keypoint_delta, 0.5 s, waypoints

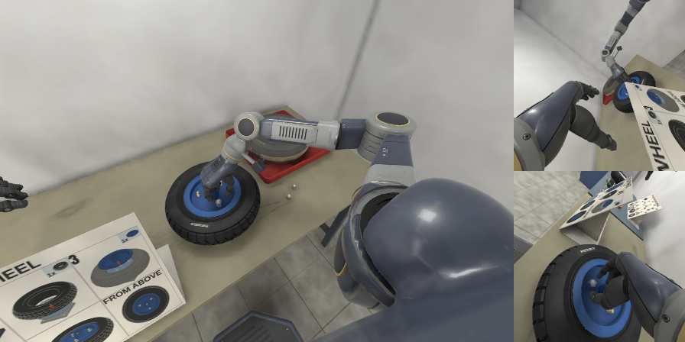R -109 500 349, 0 100 0, -89 0 -45, 17, tips 15 24 124, 15 70 125, 6 44 74, -10 40 66, -22 40 59. L -448 314 161, 25 86 45, -74 47 -48, 96, tips 15 12 123, 21 -105 125, 4 -106 125, -13 -107 122, -29 -105 102. Base. Camera 1455, 0 74 67, 100 0 0

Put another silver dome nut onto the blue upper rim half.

R580478531507500489491500512t500499500i500500500m500500500r500500500l501500499 L501500499500499501500500501t500500500i500499500r500501500l500499500 B500500500
